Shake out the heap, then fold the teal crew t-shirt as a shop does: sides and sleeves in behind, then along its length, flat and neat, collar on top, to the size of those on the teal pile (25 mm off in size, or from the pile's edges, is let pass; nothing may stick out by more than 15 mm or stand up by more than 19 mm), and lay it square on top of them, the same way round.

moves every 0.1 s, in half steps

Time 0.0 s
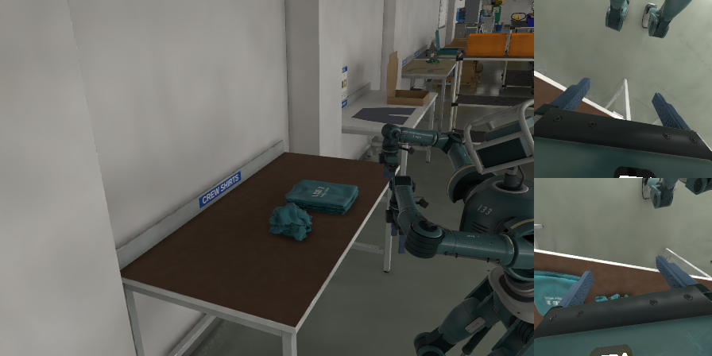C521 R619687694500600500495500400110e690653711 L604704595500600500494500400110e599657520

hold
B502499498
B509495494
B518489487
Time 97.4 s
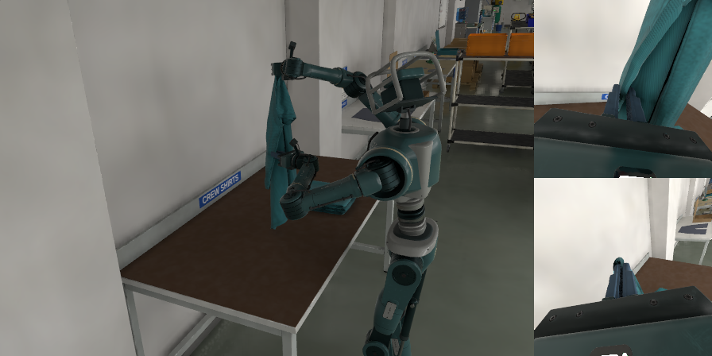C521 R509569726477515596597501523002e585585705 L500657717433500574574500567013e516667605

L501500498500500500497
L501500498500500500493
hold
L500500500500500500509
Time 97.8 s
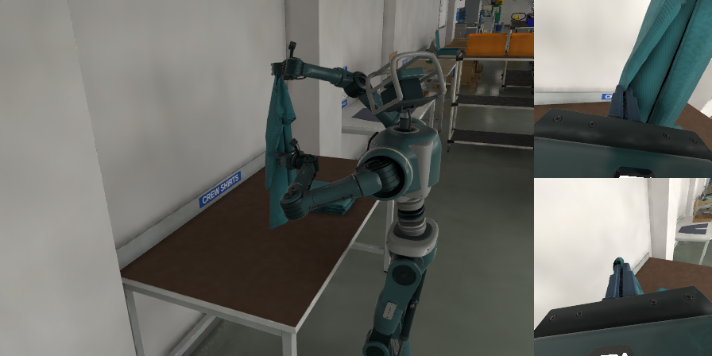C521 R509569726477515596597501523002e585585705 L500657717433500574574500567004e516667604

hold
hold
hold
L500500500500500500494
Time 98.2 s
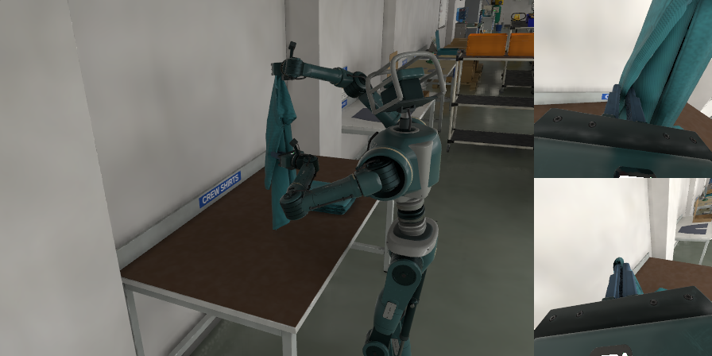C521 R509569726477515596597501523002e585585705 L500657717433500574574500567013e516667604

L500500500500500500494
L500500500500500500495
hold
hold
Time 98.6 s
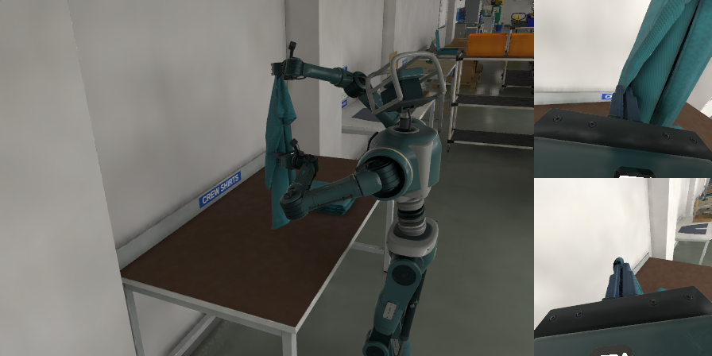C521 R509569726477515596597501523002e585585705 L500657717433500574574500567004e516667604

hold
hold
hold
hold
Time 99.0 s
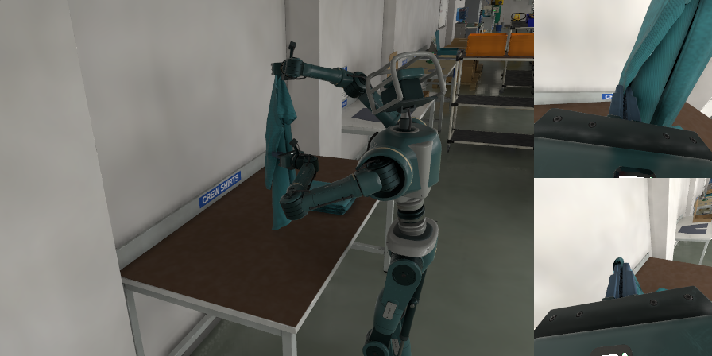C521 R509569726477515596597501523002e585585705 L500657717433500574574500567003e516667604

hold
hold
hold
hold
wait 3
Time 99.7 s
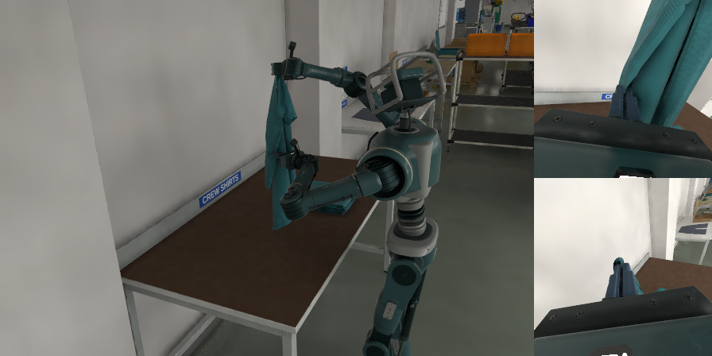C521 R509569726477515596597501523002e585585705 L500657717433500574574500567003e516667604

hold
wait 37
R504500499499486497500 L499492491502512501500
R510500501495474494500 L497482482502524501500
R516500501495468494500 L495476475502528501500
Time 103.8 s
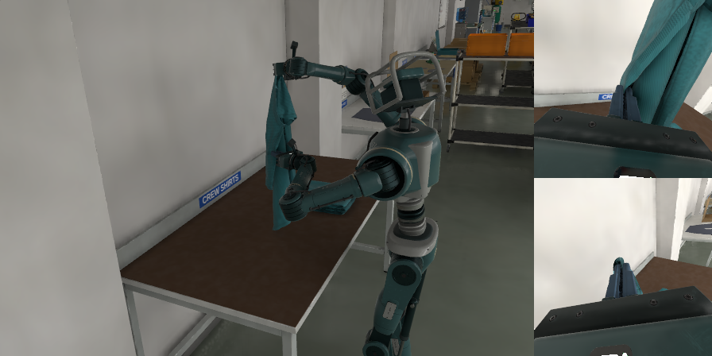C521 R510569726468516593595499532002e589582711 L500655715439499580580500561003e515665599

R515500498495466496500 L497478476502528501500
R511502497493466496500 L497480476502528501500
R511502497494468494500 L497478476504528501500
R513502498495468494500 L497478476504528501500
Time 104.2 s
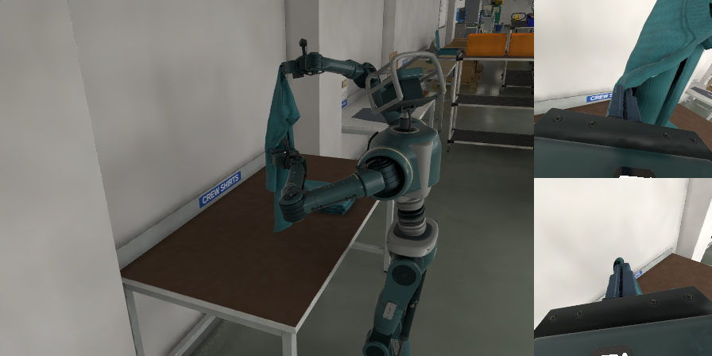C521 R512570726447522582584498554002e598579725 L499650710457497590590499543003e515660586

R514500496495466496500 L497478476502528501500
R513500498495466496500 L497478476502528501500
R514502496495468494500 L498480474502528501500
R514502496494468494500 L496480474502528501500
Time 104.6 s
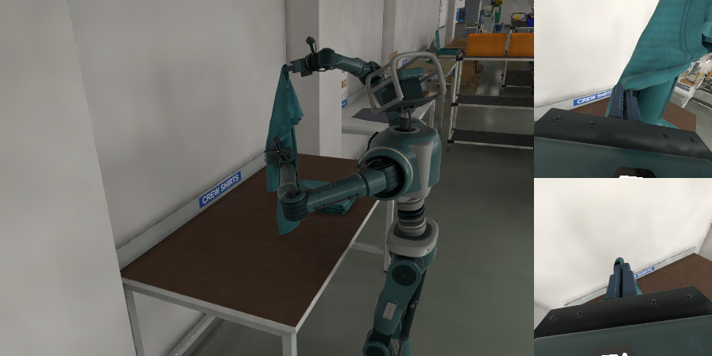C521 R515570725432526568570498571003e606580737 L499646706474496596596499526003e516654577

R514502496494466494500 L496478474504528501500
R514502496495466496500 L498478474504530501500
R514502496495466496500 L500480475502530501500
R514502494495466494500 L498478472502528501500
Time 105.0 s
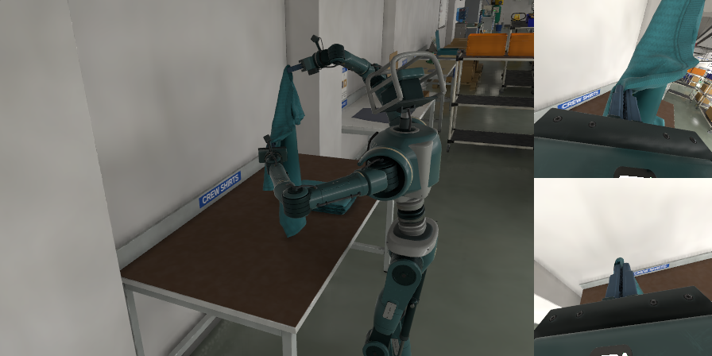C521 R518571724417532546548499588003e612584747 L498641699498493600600499502003e517648571

R516502495495466494500 L499478470502526501500
R521508500496466492500e531526541 L504470468497522501500
R525512506498466493500 L508464467493516502500
R529512509500466494500 L511458466491512503500
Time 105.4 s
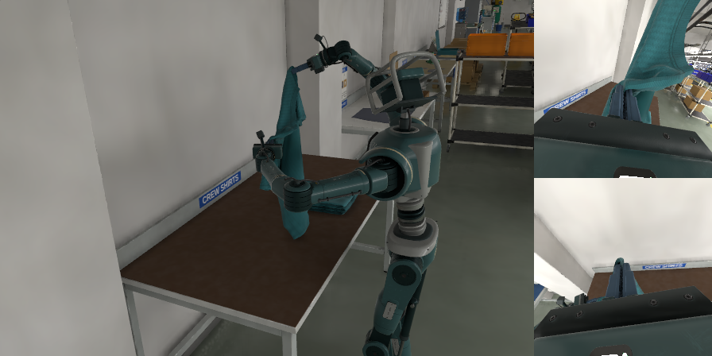C521 R523572724410537523525499597002e619590756 L498635693513495599599500487003e518641568

R527514508500466492500 L513458466489512503500
R526516510500466492500 L511458466489512503500e512448483
R527516508500466492500 L509458465489512503500e514452483
R529514509500466492500 L509458465491510503500e513462485
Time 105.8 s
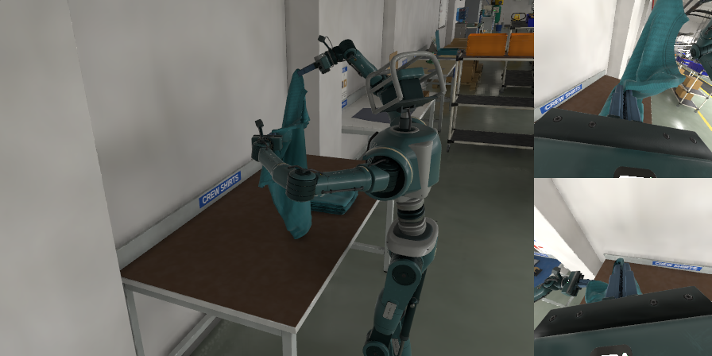C521 R528575726409542501500498600002e624598764 L501626685522503598598501478003e520631563

R529512509500466492500 L511458466491512503500e512466487
R529514507500466492500 L511458466489512503500
R529514509500466492500 L511458464489512501500
R531514510500466492500 L509460463489512501500
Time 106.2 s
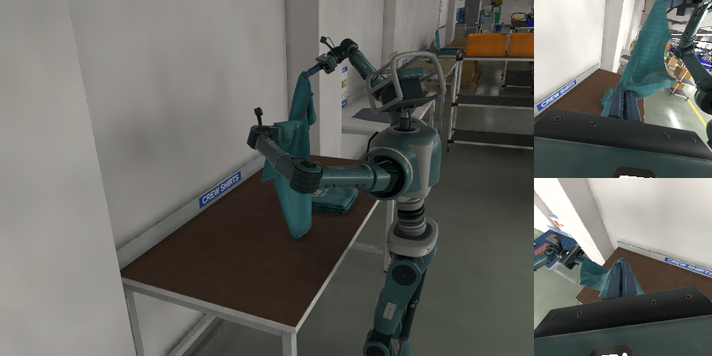C521 R535578728414547479475499597002e627605769 L503617678530511595595500470003e523624561

R529514507500466492500 L511458466489510503500
R525516506505466491500 L512458468482506509500
R522518503511468493500 L514460469476502516500
R519518500513468493500 L517462467472500516500
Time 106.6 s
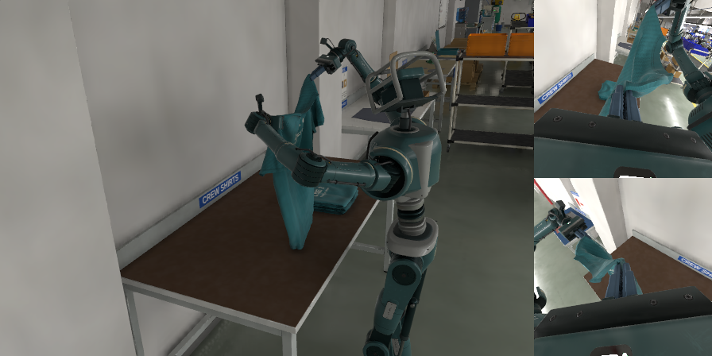C521 R540582729425553460452498588002e627609771 L505608670533525591594502465003e526617559

R518520502514468494500 L515462467470498516500
R518520502514468494500 L515462467469498518500e524446503
R518520502513470492500 L515462467469496518500
R518518502513470492500 L515460465470496516500
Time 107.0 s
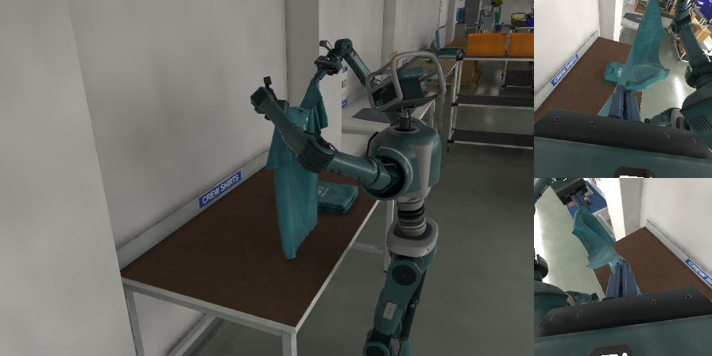C521 R544586729438561450433492574002e624610771 L509600663527548583594506466003e531606560

R520518502514470494500 L513460464470498516500
R520520504514468494500 L513460466472500516500
R518520503513470493500 L514462469474500517500
R512512502508482496500 L509476480482498511500
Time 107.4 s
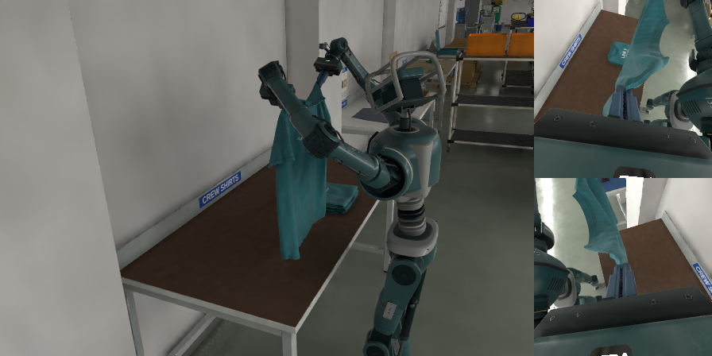C521 R548590730453568444418489556003e621611770 L512592656519567571593510466003e535597564

hold
hold
hold
hold
